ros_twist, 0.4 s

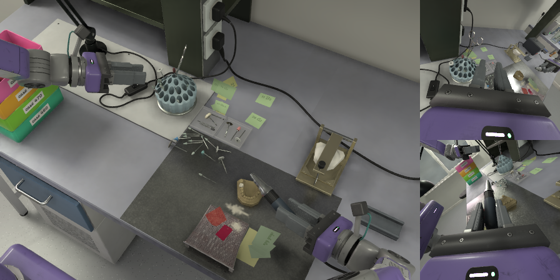R 484 -242 112, 20 96 -18, 91 -25 -33, 29. L 580 189 205, 67 -67 -33, -64 -74 21, 22. Camera 55 -315 950, 49 30 -82, 50 -86 -1

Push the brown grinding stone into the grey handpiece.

right_twist: {linear: {x: -0.049, y: 0.126, z: 0.039}, angular: {x: 0.40, y: 0.42, z: -0.22}}
right_gripper: {position: 0.001}
left_twist: {linear: {x: 0.181, y: 0.046, z: -0.094}, angular: {x: 0.11, y: 0.28, z: 0.45}}
left_gripper: {position: 0.022}
